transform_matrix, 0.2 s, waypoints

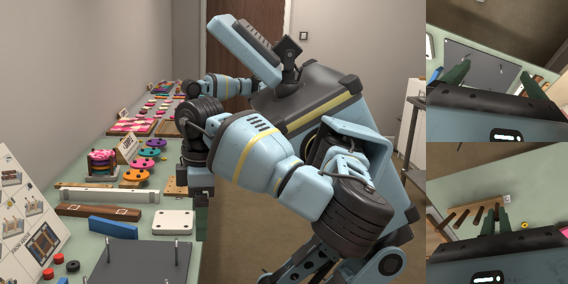R 375 -526 78, -1 0 -100, 14 99 0, 11. L 401 384 202, 0 0 -100, 0 100 0, 110. Base. Camera 448 1102 604, -10 -94 -32, -100 10 2
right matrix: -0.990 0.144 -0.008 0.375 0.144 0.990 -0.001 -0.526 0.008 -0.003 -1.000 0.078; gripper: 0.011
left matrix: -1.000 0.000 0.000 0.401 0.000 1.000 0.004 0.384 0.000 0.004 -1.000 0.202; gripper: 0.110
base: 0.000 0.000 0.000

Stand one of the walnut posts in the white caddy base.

right matrix: -0.990 0.144 -0.008 0.375 0.144 0.990 -0.002 -0.526 0.008 -0.004 -1.000 0.085; gripper: 0.000
